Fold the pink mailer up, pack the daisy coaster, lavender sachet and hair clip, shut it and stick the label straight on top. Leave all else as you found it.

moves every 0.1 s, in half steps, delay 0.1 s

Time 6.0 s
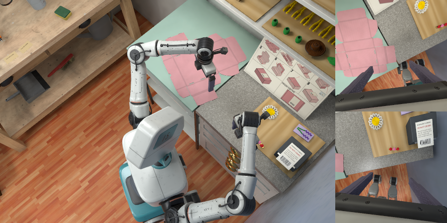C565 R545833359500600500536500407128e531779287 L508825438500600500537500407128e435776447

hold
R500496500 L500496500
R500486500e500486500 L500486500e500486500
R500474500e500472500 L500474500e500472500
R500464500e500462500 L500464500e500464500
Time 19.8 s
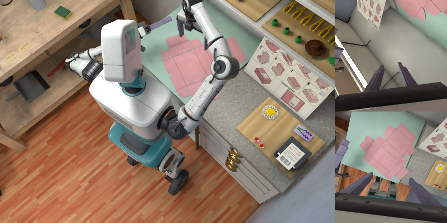C565 R496796470500600500580500440125e524741401 L472815520595484527491567573050e337836480

R499552494500506500500 L578582421598538529500
R497554495500508500493 L561596430602542530500
R495552495500508500500 L539598451600544531500e543440569
R497550495500508502493 L523594471598546529500e548436566
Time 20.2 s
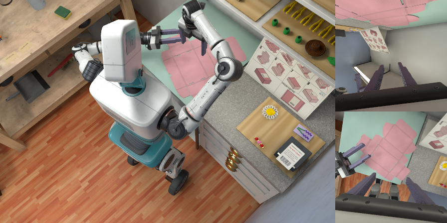C565 R495808469501600500577500436107e527744401 L486834505599499488512497599050e347828494

R496552493500508502500 L510582490596550529500e551438559
R496552493500508500493e508508500 L504568499592552528500e557444552
R497550495500508500500e505506503 L498552502587554527500
R495550495500506500492 L496540501581556526500
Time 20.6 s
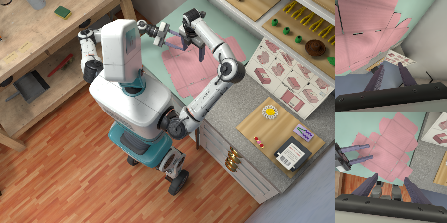C565 R495819467500600500572500431093e530746401 L487849503586536462552442562050e359816505

R496552493500506500500 L494532499573556528500
R498552492500508500493 L489524498567556527500
R496550493500508500500 L485520497562556526500
R495550495500508500493 L481518498557554527500
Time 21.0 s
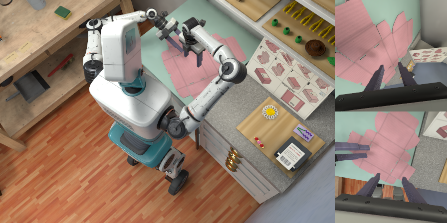C565 R494831466500600500568500427078e531750402 L485855503557572460578437499050e374806511

R497552495500508502500e505512505 L480514500550550526500
R496552493500506502493 L478512502546546525500
R496550493500506500500 L478508504542544526500
R495550495502508500493 L479506506536540525500
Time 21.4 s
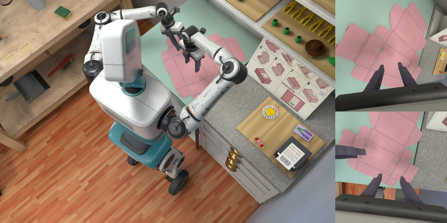C565 R493842464500600500564500423064e532753404 L480858504528593474578463450050e387797512

R497552495500508500500 L479504508533538524500
R497552495500508500493 L482500510531536522500e544466495
R496552493500508500500 L482496510529534523500e545462493
R496546493500506500500 L484496511525530521500
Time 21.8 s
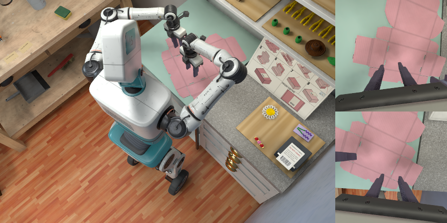C565 R492854463500600500559500419050e533757407 L476858506506600493564491424050e397789511

R497528496 L491498506515518513500
hold
hold
R500500500
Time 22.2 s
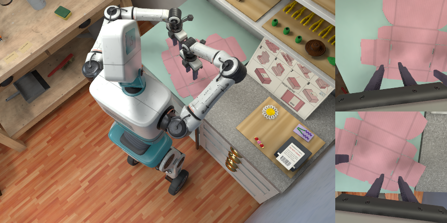C565 R492858463500600500558500419050e533758409 L475858507500600500558500418050e400787510

R502506500 L500506500
R500538500 L500536500
R500570500e495528524 L500570500
R500582502 L500584500
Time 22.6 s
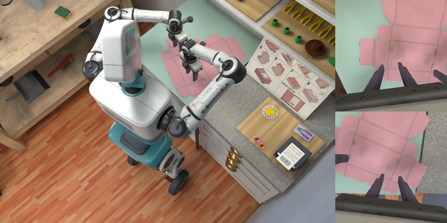C565 R492866462500600499558500419050e532762411 L475866507500600500558500419050e400791510

R500576502 L500578500
R500558500 L502558498
R500538500 L502536500
R500518500 L500518500
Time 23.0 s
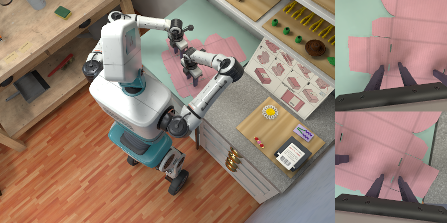C565 R492878463500600500558500419050e532769415 L475878507500600500558500419050e401798509

R502512498500498500500 L498512498500498500500
R511512496500486500500 L489512488500484500500
R525512493500470500500 L480512473500470500500
R536512495500464500500 L474512460498464502500
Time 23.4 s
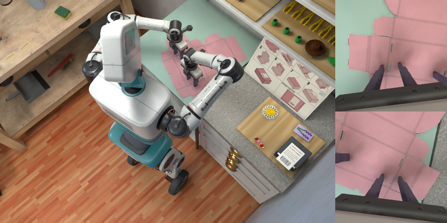C565 R493878462500600500567500425050e533769414 L473878505501600501567500426050e399798510

R538512496500464500500 L475512458496464503500
R538512498500462500500e517508484 L477512460496464503500
R535512501500462500500e514508487 L479512457496464503500
R533512503500464500500e514510487 L481512455498464500500
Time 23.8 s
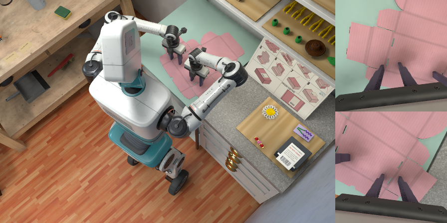C565 R500878462500600500585500447050e537770411 L469878497501600501584500447050e396798511

R534512505500464500500 L483512455498464500500
R532512508500462500500 L486512454496464501500
R530512506500464500500 L487512458496466501500
R519512504500478500500 L492512471496478501500
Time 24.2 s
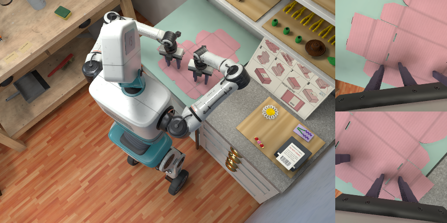C565 R506878463500600500596500471050e539772408 L466878488501600502596500471050e395798511

R511512502 L495512485
hold
hold
R511512502500488500500 L494512479498488500500
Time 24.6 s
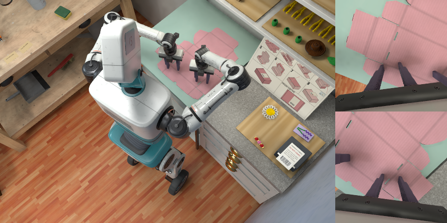C565 R506878463500600500597500474050e539773408 L466878487500600501597500474050e395799511

R515512505500478500500 L491512465498478500500
R516512507500476500500 L492512461496476501500
R513512505500474500500 L492512461496474501500
R511512506500474500500 L492512463496474501500
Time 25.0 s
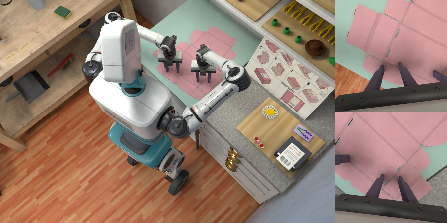C565 R508878464500600500600500491050e540774407 L464878480500600501600500491050e397800510

R512512508500476500500 L495512464498476500500
R509512506500484500500 L497512476498486500500
hold
hold
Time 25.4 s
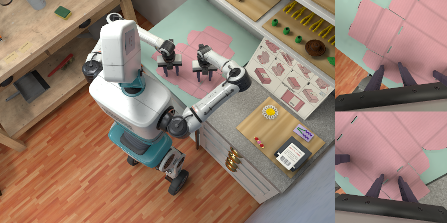C565 R509878465500600500600500502050e540775407 L464878476500600501600500502050e398800510

R503478493500504500500e503480487 L493478497496504499500
R501448484500512502500e507460472 L486448501496512499500
R496450472502522502500 L480450512500522498500
R494476460500530502500 L473474516500530498500
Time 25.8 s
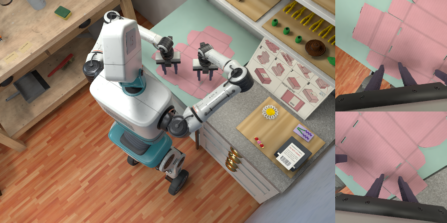C565 R509871462499600501600501493050e542769403 L461871477501600500600499493050e393796511

R494492458499532504500 L471492520499532496500
R494496460501532504500 L471498520499534496500
R494498460501534504500 L469498519500534498500
R496498458501534504500e517500464 L469496519500532498500e457490501
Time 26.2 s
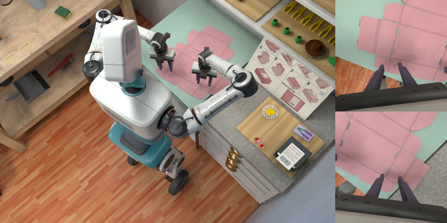C565 R508869453497600502594504467050e545766395 L454869481504600499594496467050e383795512

R494498458501532504500e522508459 L471498518498532498500e457490501
R494502460501532504500e519512463 L471504518498532498500
R495516464499530504500e517520472 L475518515499530496500
R494532473498524502500e517534482 L478532513500524498500
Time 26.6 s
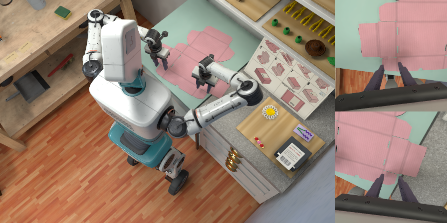C565 R507870444495600504583507445050e549769387 L448871485506600496583493445050e374795512

R497542484500514502500e511538496 L489540506500514500500
R497544496 L498542502
R496528503 L505528497
R493510506 L507510494
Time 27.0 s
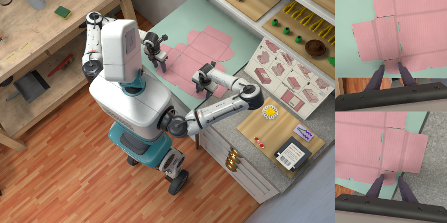C565 R506879442494600504580507440050e551775388 L447878486505600496580493440050e373798512

R491500506 L507500494
R491498506 L509498494
R493484506 L507484496
R491468508 L509468494
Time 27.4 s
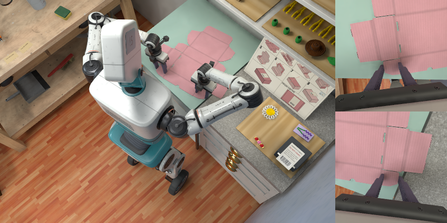C565 R505877443495600504580506440051e550774389 L448877485504600496580494440051e375798512

R486462511 L512462489
R482464514 L518464486
R479466517 L521468483
R480470514 L520472486497500495500
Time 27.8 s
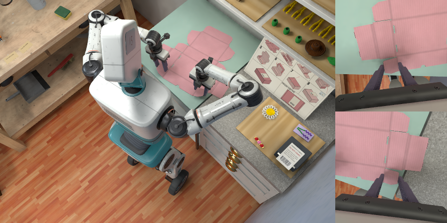C565 R502869445495600504580506440051e549770390 L450869483504600497580495440051e378794512

R498486502509498513500 L502486500491500487500
R520498488517500521500 L482498514483500479500
R527506480517500523500 L475504515481500475500
R519510484517500523500 L478510513483500477500
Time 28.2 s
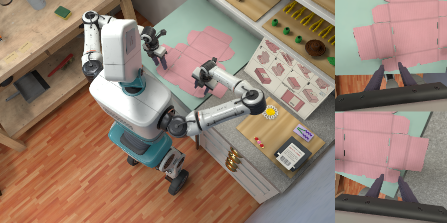C565 R505868443483598513578521442050e554775375 L448868485517598487578478442050e363796510

R513516491517500523500e513534424 L488516511483500477500
R505520497517500523500 L495522505483500477500
R502524498515500523500 L498524502483500477500
R500522500515500522500 L500520500485500478500
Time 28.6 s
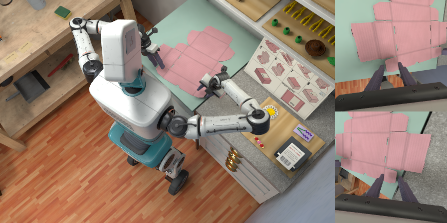C565 R506872442466591525572543446050e556783360 L446872486534590474572457446050e349800505

R486512511511500514500 L514512489491500486500
R470500522505500505500 L530502478
R468482525 L534482477498500498500
R472464522 L531464479e525486513
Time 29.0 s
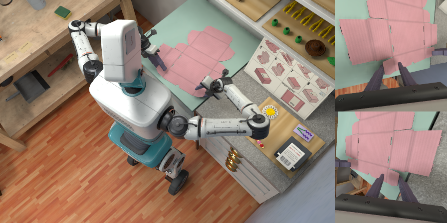C565 R502872445460587530570550448050e556785361 L451872483540587470569450448050e350802505

R466460523 L532460475
R459468529e497476544 L539468470
R456482534e493480557 L545484468
R454498536e492488561 L548496466
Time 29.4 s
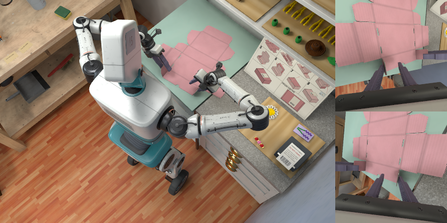C565 R493865452460587529570549448050e555780371 L460865476540587470569450448050e359800509

R455516532e492500559 L545514468
R462530526e490508553 L538530474
R475538517e493514538 L525540481
R488532511e497516523 L512534489
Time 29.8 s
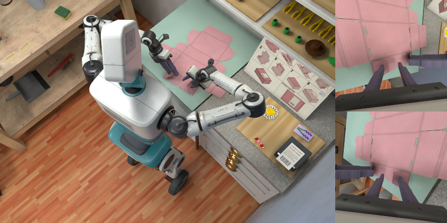C565 R485871458460587529570550448050e553781383 L468871470540587470569450448050e369803510

R502492498e501496496 L496492503
R516452487e505476466 L482450512502500502500
R536442474497500495500 L466440525506500507500
R548452466491500487500 L452452534509500513500
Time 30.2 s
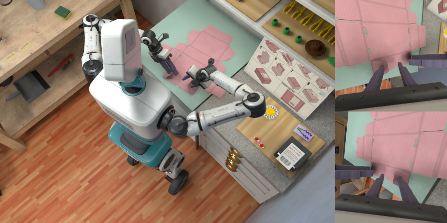C565 R489864455462588529570548448050e554778377 L464864473538588472570453447050e366799510

R553462461486500482500 L445462540511500516500
R551468461486500480500 L449470539514500518500
R532482475489500488500 L468482523509500513500
hold
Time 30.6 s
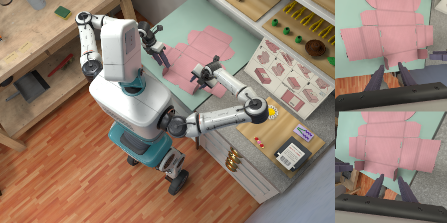C565 R498857447472594521575535444050e554772371 L454857480529594479575465444050e361793510

hold
R500500500 L500502502500500502500
hold
R507502505 L503502505
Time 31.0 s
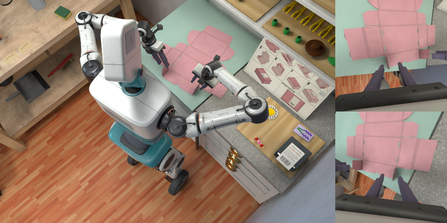C565 R499857447472594520575534444050e553772371 L454857481527594480575466444050e362793510

R532510528497500495500 L518510537503500505500
R558520553492500489500e490496553 L535518572508500511500
R571524567489500488500e485496566 L543524589509500513500
R573524567491500486500 L541524590511500514500
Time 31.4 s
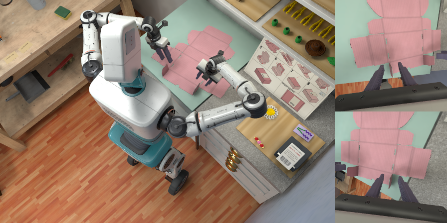C565 R510861457478596515577527442050e552772381 L461861494521596484577473443050e371794512

R572522565491500486500 L540522588511500514500
R572522565491500486500 L542520587511500512500e572494502
R572522565491500486500 L541522590511500512500
R570524563493500485500 L540524588513500512500
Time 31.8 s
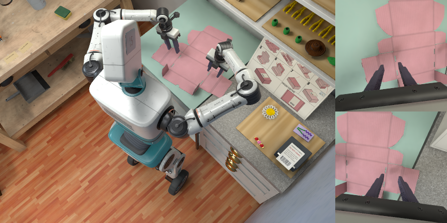C565 R526866472488599507579514441050e547776396 L470866514511599490579486441050e388793512

R556534552496500489500 L532534567510500508500
R538544535496500493500 L522544547507500505500
R518548519499500494500 L511550524505500503500
R504546507e492514512 L505548505
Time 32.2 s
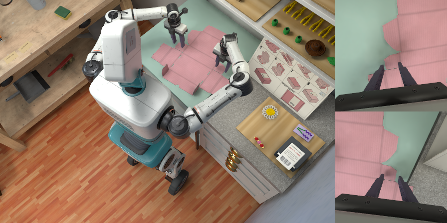C565 R535875480493600503580507441050e543783407 L475875524505600495580493440050e399797510

R497528505e494504509 L505528497
R493508506e497504505 L507508494
R491502506e498504502 L511500494
R491498506e496496503 L509498494
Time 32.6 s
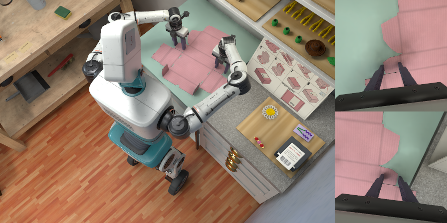C565 R534879481495600504580507440050e542784408 L476879523505600495580493440050e401799509

R491484506e496488503 L507484496
R489468506e500486498 L509468494
R486462509e498482498 L514462489500500498500
R482464512 L518462486
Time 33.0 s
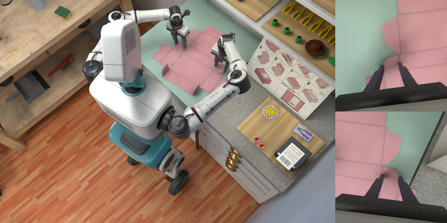C565 R533873482495600504580506440051e541781409 L477873523504600496580494440051e402796509

R477466515 L521466483
R478470515503500504500 L519472484497500496500
R496484501509500513500 L502486498491500487500
R518498486515500522500 L482498512485500478500
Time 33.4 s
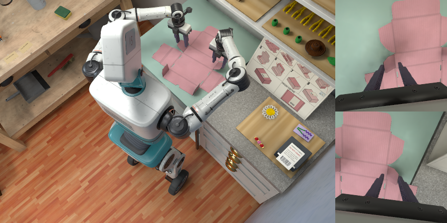C565 R530867483492599506580510440050e541778407 L480867521508599494580490441050e401794510

R527506480517500523500 L473506518483500477500
R521510483517500523500 L479510517483500477500
R513516491517500523500 L487516509481500477500
R505522497517500523500 L495520503481500477500
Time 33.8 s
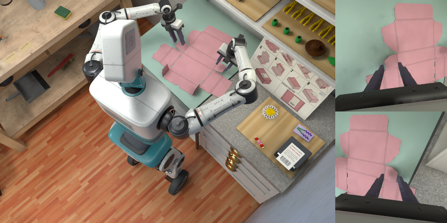C565 R535870480475595519576532443050e549785395 L475870524525595481576468443050e388800512

R502524500517500523500 L498522502483500477500
R500522500517500521500 L500522502485500478500
R486512511511500514500 L514514489491500486500
R470500522506500507500 L530502478494500493500
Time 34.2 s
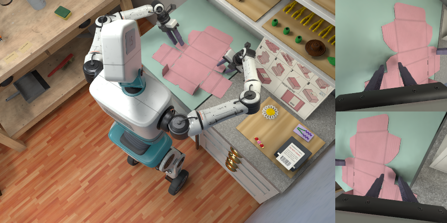C565 R534874481461587529570549448050e552793389 L476874524539587471570451448050e382806511

R466480523 L534480475
R468464521 L530464478
R464460526 L534460475
R461468528e488476529 L539468470
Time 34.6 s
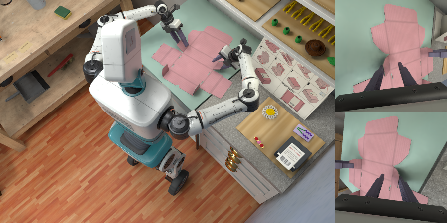C565 R526868486460587530570550448050e550791393 L483868518540587470569450448050e387804511

R456482534 L545482468e528486498
R452496536 L548496466
R455516532 L545514468
R462532526 L537532472
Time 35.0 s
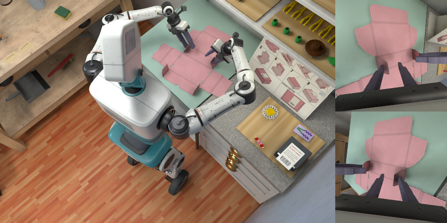C565 R516867493460587530570550448050e547789401 L493867511540587470569450448050e395803510

R475540519 L525540483
R488534511 L513534491
R504492497 L496492503
R518450486500500498500 L482452512502500502500
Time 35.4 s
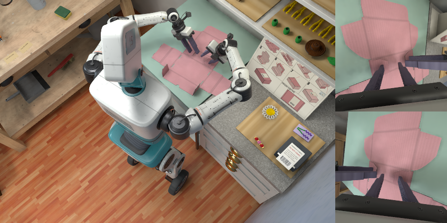C565 R513871496460587530570550448050e545791403 L496871509540587470569450448050e397806509

R536440474495500495500 L464440526505500505500
R548452464490500490500 L452450534508500511500
R555462460487500484500 L447462541512500518500
R552470463486500480500 L449470539514500520500
